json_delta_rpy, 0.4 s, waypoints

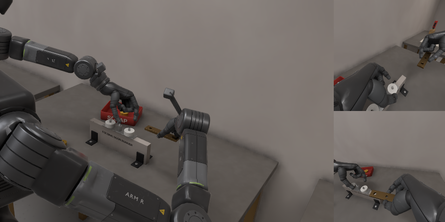R 511 -84 177, -15 65 -74, 97 22 0, 9, tips 15 29 124, 15 61 126, 6 45 63, -10 43 56, -22 41 51. L 512 92 143, -17 -56 -81, -96 29 0, 27, tips 15 -18 124, 15 -76 125, 6 -44 74, -10 -40 66, -22 -39 60. Base. Camera -230 -751 787, 66 59 -47, 70 -70 10

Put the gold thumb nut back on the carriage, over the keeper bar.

{"right": {"position": {"x": -0.3, "y": 2.5, "z": 0.3}, "rotation": {"roll": -0.1, "pitch": 0.0, "yaw": 0.0}, "grip": 0.00, "thumb": {"thumb_x": 1.8, "thumb_y": 13.8, "thumb_z": -4.0}, "index": {"index_x": 2.1, "index_y": -13.5, "index_z": -4.1}, "middle": {"middle_x": 0.0, "middle_y": 0.1, "middle_z": 0.1}, "ring": {"ring_x": -0.3, "ring_y": -0.5, "ring_z": 0.2}, "little": {"little_x": 0.4, "little_y": 0.0, "little_z": 0.0}}, "left": {"position": {"x": -31.6, "y": 31.7, "z": 12.1}, "rotation": {"roll": 6.4, "pitch": 2.4, "yaw": 13.5}, "grip": 0.22, "thumb": {"thumb_x": 0.1, "thumb_y": -4.3, "thumb_z": 0.0}, "index": {"index_x": -0.7, "index_y": 3.0, "index_z": -0.2}, "middle": {"middle_x": 0.0, "middle_y": 0.0, "middle_z": 1.1}, "ring": {"ring_x": 0.0, "ring_y": 0.0, "ring_z": 1.1}, "little": {"little_x": 1.0, "little_y": 0.0, "little_z": 0.0}}, "base": {"forward": -0.1, "left": 0.0, "turn_left": 0.0}}
